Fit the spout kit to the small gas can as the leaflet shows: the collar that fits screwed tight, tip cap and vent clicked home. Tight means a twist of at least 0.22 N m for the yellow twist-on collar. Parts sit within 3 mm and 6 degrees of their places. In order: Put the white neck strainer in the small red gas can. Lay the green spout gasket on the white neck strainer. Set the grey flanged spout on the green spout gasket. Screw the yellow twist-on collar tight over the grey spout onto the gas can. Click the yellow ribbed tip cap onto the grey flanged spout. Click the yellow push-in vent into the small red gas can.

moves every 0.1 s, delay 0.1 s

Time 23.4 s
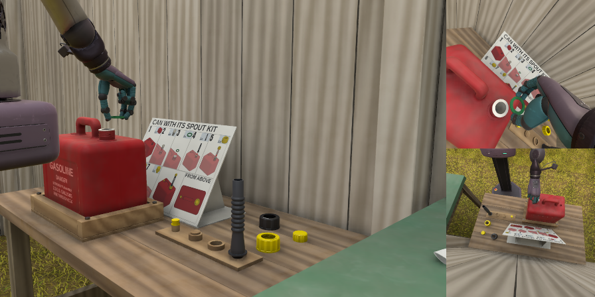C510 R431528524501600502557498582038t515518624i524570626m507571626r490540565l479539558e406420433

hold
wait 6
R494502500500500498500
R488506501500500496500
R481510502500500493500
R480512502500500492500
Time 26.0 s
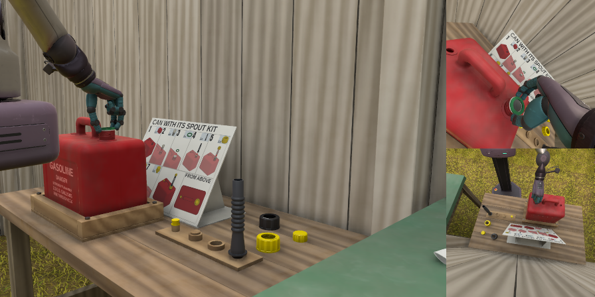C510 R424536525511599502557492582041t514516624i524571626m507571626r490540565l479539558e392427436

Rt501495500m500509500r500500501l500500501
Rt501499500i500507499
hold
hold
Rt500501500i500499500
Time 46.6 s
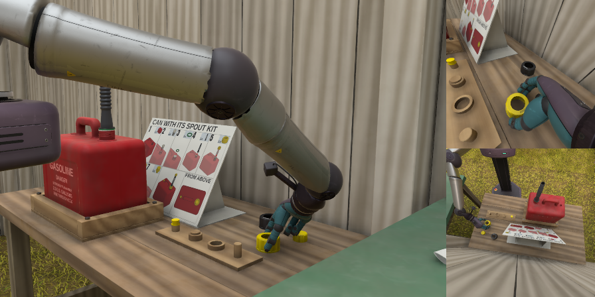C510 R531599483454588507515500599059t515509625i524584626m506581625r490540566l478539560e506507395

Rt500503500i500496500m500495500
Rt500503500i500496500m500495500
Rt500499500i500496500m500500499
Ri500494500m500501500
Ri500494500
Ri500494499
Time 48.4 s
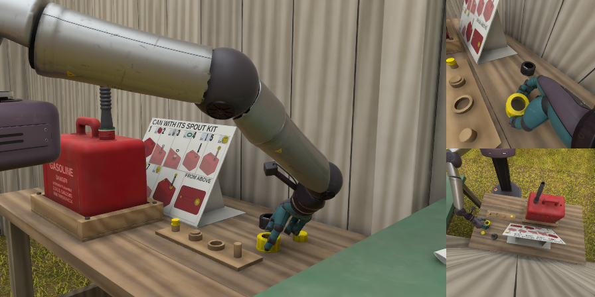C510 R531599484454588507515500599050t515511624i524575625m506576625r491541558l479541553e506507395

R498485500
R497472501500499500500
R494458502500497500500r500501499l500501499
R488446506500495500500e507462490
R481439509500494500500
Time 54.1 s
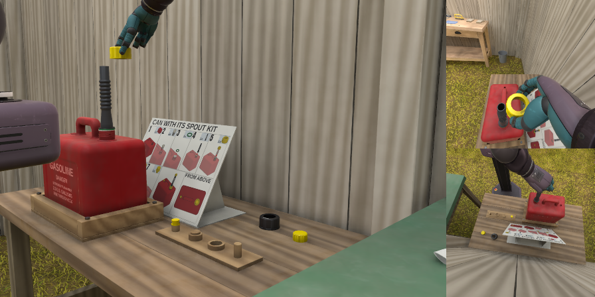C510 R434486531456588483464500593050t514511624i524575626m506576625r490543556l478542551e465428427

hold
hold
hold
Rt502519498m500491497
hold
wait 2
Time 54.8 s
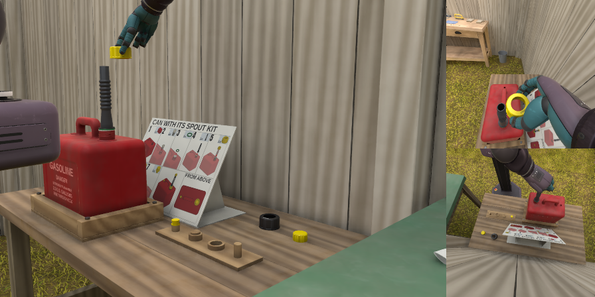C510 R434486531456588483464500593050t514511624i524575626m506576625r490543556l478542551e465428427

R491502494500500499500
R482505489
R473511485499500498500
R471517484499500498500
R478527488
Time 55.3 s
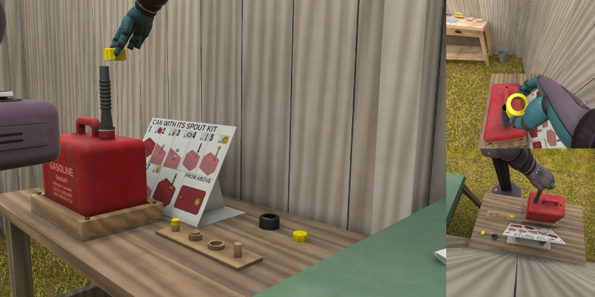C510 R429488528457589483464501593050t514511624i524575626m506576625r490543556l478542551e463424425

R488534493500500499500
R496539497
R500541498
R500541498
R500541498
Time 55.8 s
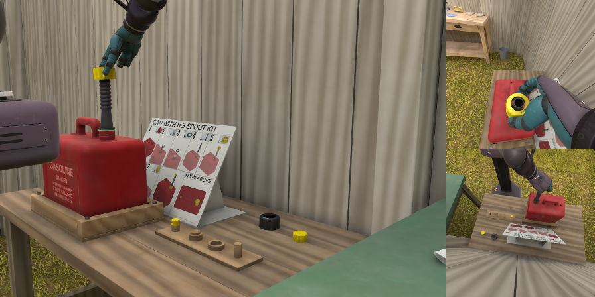C510 R424503526458589482464502593050t515511624i524575626m506576625r490543556l478542551e465428428

R500541498
R500541498
R501542498
R500541498t503519498
R501536499
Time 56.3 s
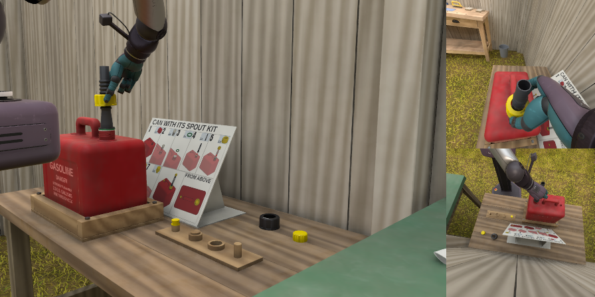C510 R424520526458589482464502593050t515511624i524575626m506576625r490543556l478542551e469436433

R500529499
R500523498
R500519498
R500516498
R500514498
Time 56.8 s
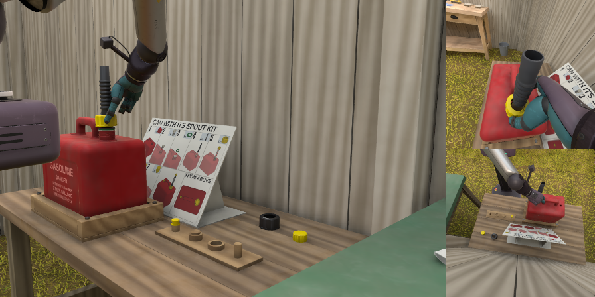C510 R424532526458589483464501593050t516511625i524575626m506575625r490543556l478542551e472442436

R500509498
Rt500519498
hold
R500500499
hold
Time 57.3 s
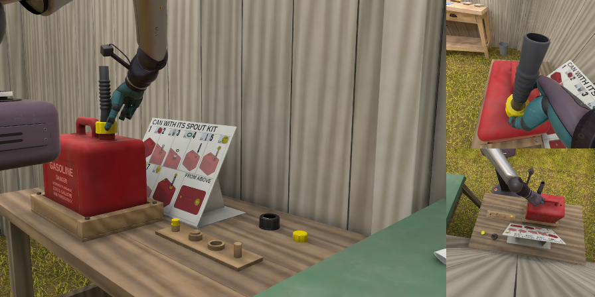C510 R424535526458589483464501593050t516510625i524575626m506576625r490543556l478542551e472443436

hold
R501500498500507500500
R501500498500516500500
R501500496500529499500
R501500496500540499500
R501501494500550499500
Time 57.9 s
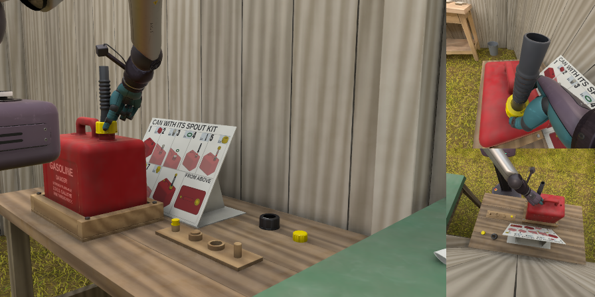C510 R424535526455589494490502599050t515510625i524574626m507575624r490543556l478542551e469436433

R501501494500556500500
R500501493500556500500
R500501494501553499500e405467512
R500501494501550499500e400477512
R499500495501547499500e407488510
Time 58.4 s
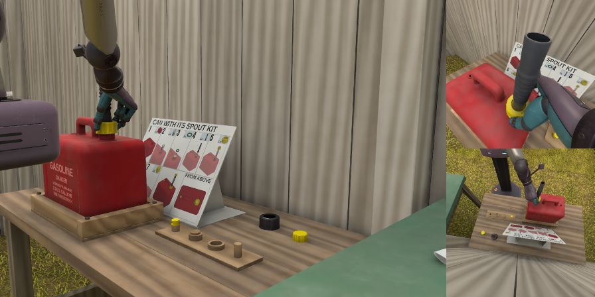C510 R425535525463589526560502580050t514510624i524574626m507575624r490543556l478542551e439421434

R499499496501545499500e431497508
R498499496500546499500e455505509
R498500496499552499500
R497500495499558500500
R495501494499562500500
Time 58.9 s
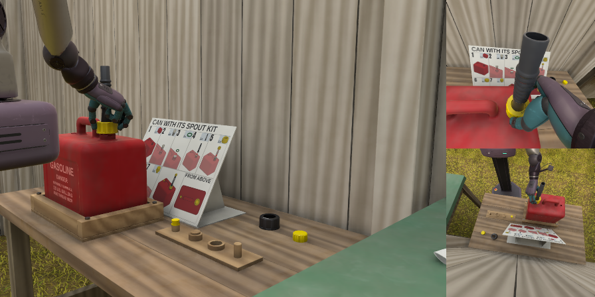C510 R425535525488589545597501523050t514510624i524574626m506575624r490543556l478542551e419423438

R493501494499563500500
R493501495499564500500
R493501497499562500500t503520498m500492498
R494501498499558500500
R495501499499550500500
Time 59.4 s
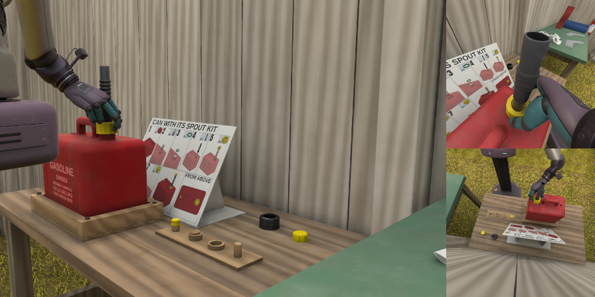C510 R425535524526589537580501440050t514510624i524574626m507575624r490543556l478542551e411440452

R496500499500540500500
R497500499500529500500t502512499i499495499m500495499
R499500499500517500500t500502500i500499500m500499500
Rt499498500i500502500m500502500
Rt499496500i500504500m500504500
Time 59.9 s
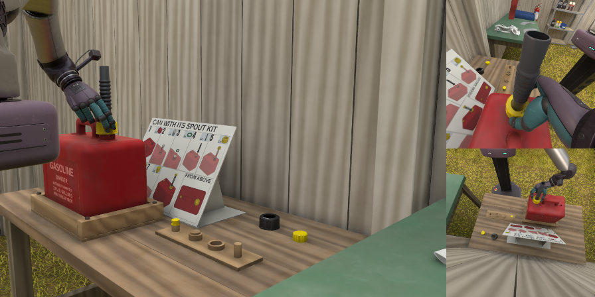C510 R424536524539589524551501414053t514508624i524575626m507576625r490543556l478542551e410452458

Rt500494500i500510500m500509500r500499501l500499501
Ri500510500r500499502l501497503
Rt501500500r500499505l500498505
Rt501504500i499502500r500499504
Rr500499507
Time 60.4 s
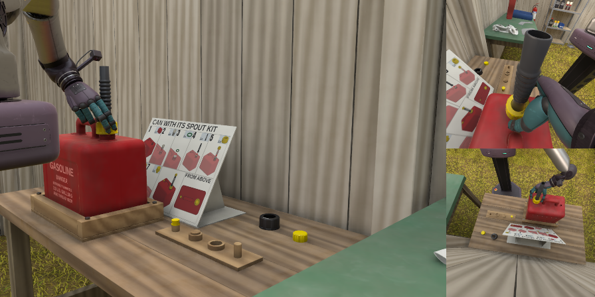C510 R424536524539589524550501414066t515505624i524586626m507585625r490541560l478539555e410452459

Rt500503500l501500502
R500499498500498500500r500499505
R501499498500492500500l500500502e496490494
R501499498500482500500t500501500l500500502
R502498497500472500500
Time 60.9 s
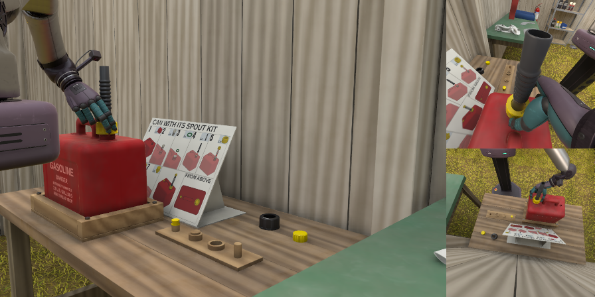C510 R424536524536589528560501420063t515507624i523585626m507585625r490540566l478539558e409450457

R504498497500461500500l500500502
R505498497500450500500
R506498497500442500500
R505499498500437500500e515451463
R505499498500435500500e517457464
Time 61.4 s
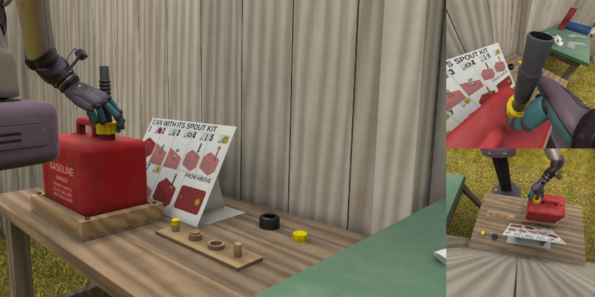C510 R425536525512589544596501473063t515507624i523585626m507585625r490540566l478539560e413431446

R504499499500434500500
R504498499499437500500t499502500
R503499499499444500500e519481480
R502500498499451500500e533490487
R502501498499454500500e557498491
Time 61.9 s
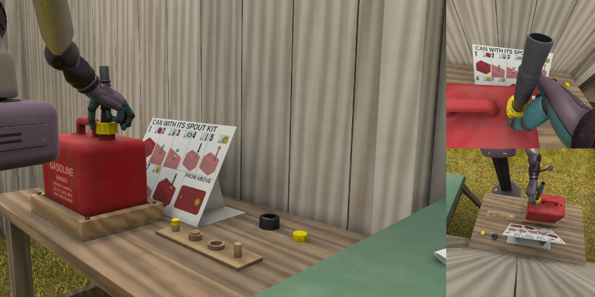C510 R425535525475589538584500555063t515508624i523585626m507585625r490540566l478539560e422420436

R502501500499454501500
R503499502500452501500
R502498504500448501500t500499500
R502496505501443501500
R503495506502443501500e581548494
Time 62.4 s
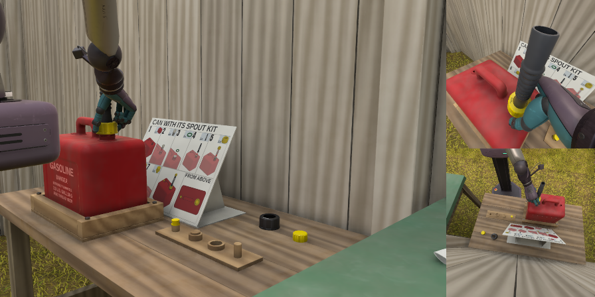C510 R423537525457590509527503596062t515508624i523585626m507585625r490540566l478539560e456427433

R505495505502447501500e560548501
R504495504502456501500
R503497503501466501500t500501500i500501500m500499501
R502498502501478501500t500505500i500497500m500495501
hold
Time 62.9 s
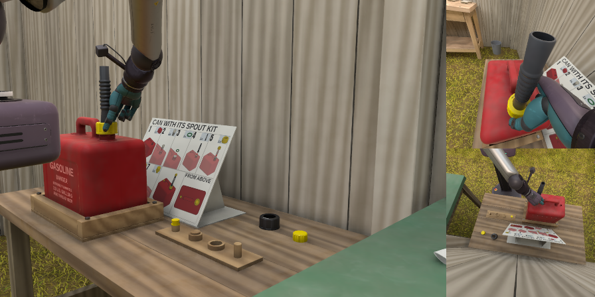C510 R424536526458590484468502595061t515509624i523585626m507584626r490540566l478539560e472442436

Rm500495500
Rt500499500i500497500m500494500
Ri500496500m500494500
Rm499500500
Ri500495499
Ri500494499
Ri500498500
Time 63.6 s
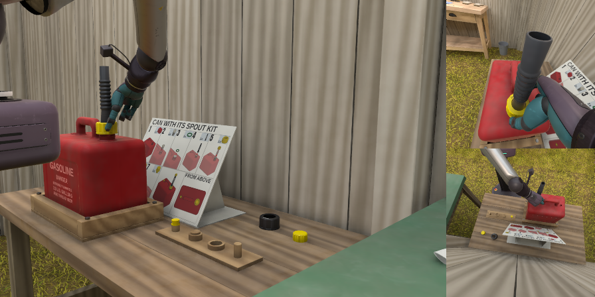C510 R424535526458589483465501593054t515510625i524578625m506579626r490540566l478539560e473443436

Rt501507500i500497500m500495499r500501499l501500499
R501499498500499500500t501514499i500494499m500492498r500500497l501500497
Rt501519498i499491499m500490498
Rt501517498i499490499r500500497
Rt501518498i499489499m500490498r500500497l501500497
Ri499489498
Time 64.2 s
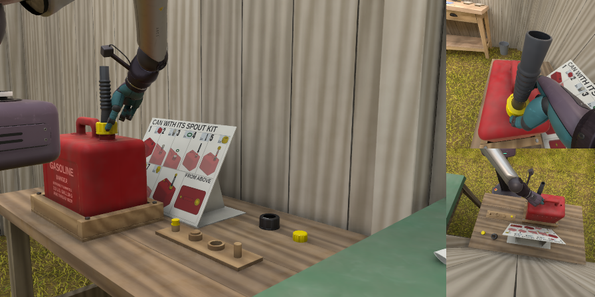C510 R424536526459589482464501593050t515512625i524577626m506577625r491540562l479539557e473444436

Rr500500497
Rr500500497l500500498
hold
R500499498500502500500r499501497l500500498
R500499498500509500500
R500499497500518500500
R500499497500529500500r500501499l500501499
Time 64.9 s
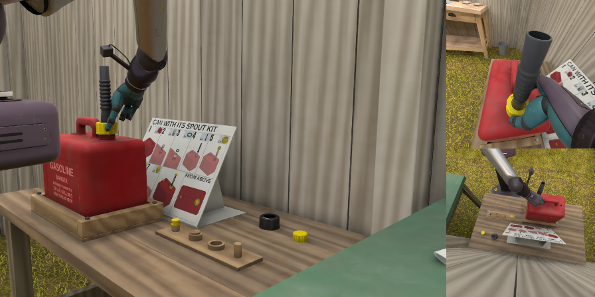C510 R424536526458589484468502595050t515512625i524577625m506577625r490540557l479539552e472441435

R500499496500540500500
R499500495500550500500
R499500494500556500500r500501499l500501499
R499500494501555499500
R499500494501550499500e405468511
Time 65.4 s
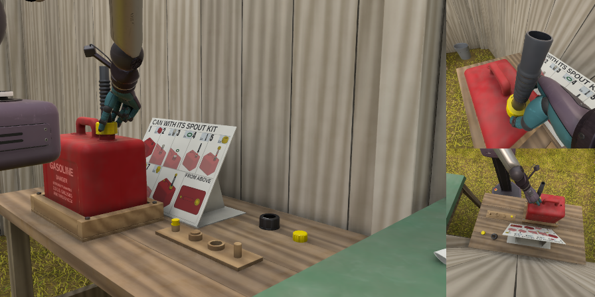C510 R424536526456589511529503596050t514512625i524576625m506577625r490541556l478541551e453425433

R499500495501546499500r499502499l500501500e402479511
R498499496501543499500e406489509
R498498498501541499500e425497507
R497498498501540499500e451504507
R497499498500546500500
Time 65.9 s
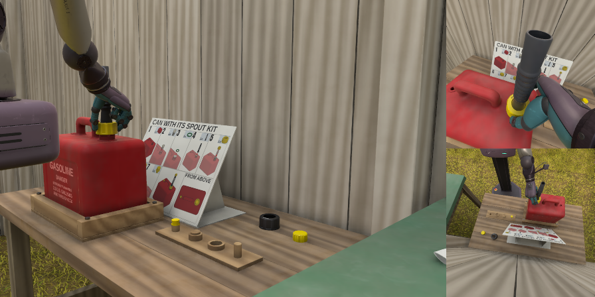C510 R425536525472589536580501559050t514512625i523576625m506577625r490543556l478542551e420420436

R496499498500553500500
R494500497499560500500
R493500497499563500500
R492501498499563500500
R492501499499563500500
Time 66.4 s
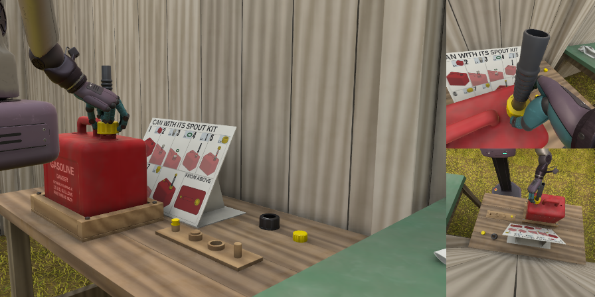C510 R425535525505589546599502485050t514512625i523576625m506576625r489543556l478542551e412430445

R492500500499559500500t504519498i499491499m500492498
R494500501500554500500
R495500501500543500500
R497500501500533500500t502515498i500492499m500493498
R498500501500521500500t501506500i500497500m500497500
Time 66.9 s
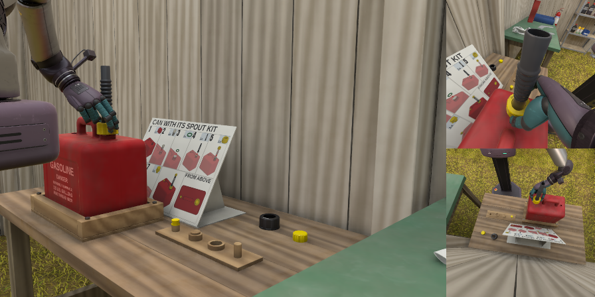C510 R424536525535589528561501421050t515512625i523577626m506577625r489543556l478542551e408450457

Rt500499500i500501500m500501500
Rt500497500i500503500m500503500
Rt500495500i500504500m500504500
Rt501494500i500507500m500507500r500499502l500500502
R500499499t501498500r500498506l501498505
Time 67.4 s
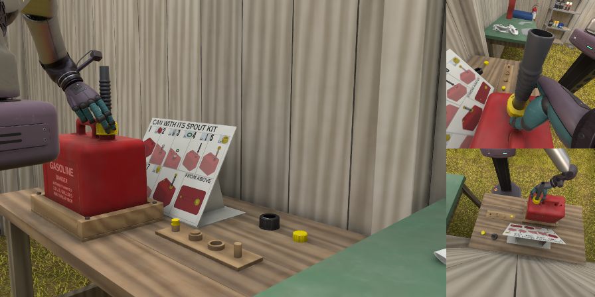C510 R424536525539589523550501413058t514508625i524581626m506581626r489543556l478542551e409454459

Ri500503500r500498504l501497505
Rt500502500m501500500r500498507l501498505
R500499498500494500500l500500503e495493496
R501499498500486500500t500501500r500499505l500500502
R501499497501475500500l500500502
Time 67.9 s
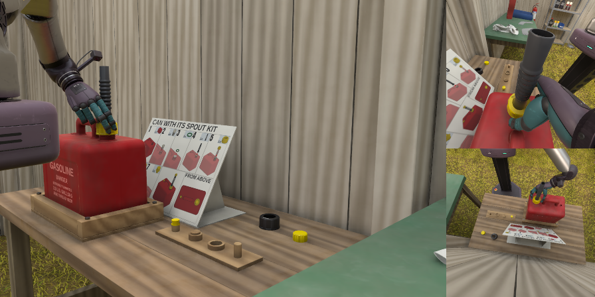C510 R424536525538589524553501415063t515508625i524585626m506585626r490540564l478540558e408452458

R502499497501465500500
R503499496500454500500
R504498497500445500500
R505498497500439500500e512449464
R505498497500436500500e515454463
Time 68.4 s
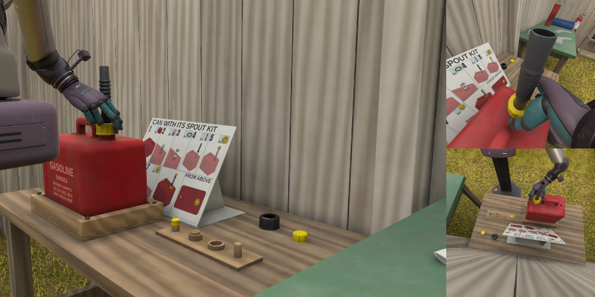C510 R424536526518589542591501458062t515508625i524585626m507585626r490540566l478539559e410433447

R504498497499435500500e517461466
R503499498499435500500e518469471
R503499498499442500500
R502500497499450500500
R502501497499457501500e542494492
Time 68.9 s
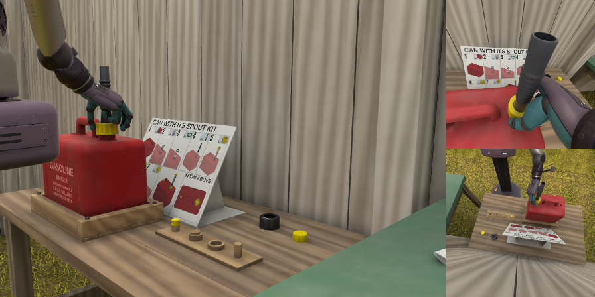C510 R424536526480589541590501544062t515508625i524585626m507585626r490540566l478539559e418421436

R502501499499459501500
R503500500500458501500
R503498502501455501500
R503497504501450501500
R504495506502444501500
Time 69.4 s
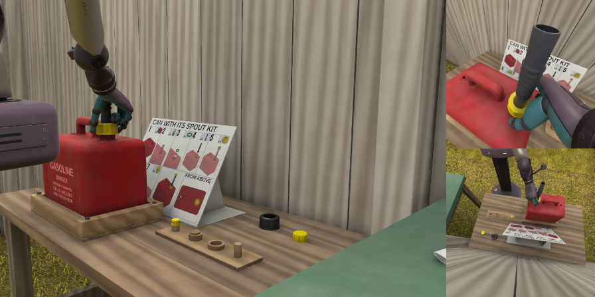C510 R423537525460590519547503588062t515508625i524585626m507585626r490540566l478539559e449424434

R505495506502444501500e584551493
R506495505502448501500
R505495504502458501500
R504497503502468501500t500501500m500497500
R504498502501479501500t500504500i500497500m500495500
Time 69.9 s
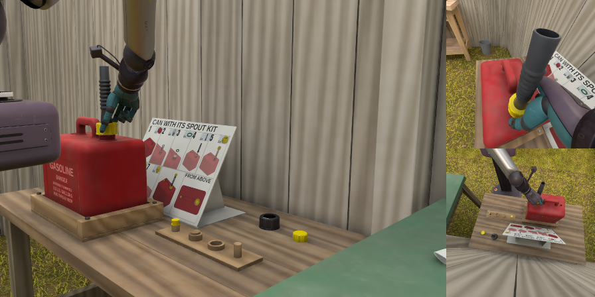C510 R424536525457590488477502597062t515508625i524585626m507585626r490540566l478539559e472441435

Rm500494500
Rt500504500i500496500m500494500
Rt500504500i500496500m500494500
R500499499t500499500i500496500m500499500
Ri500495500m500500499
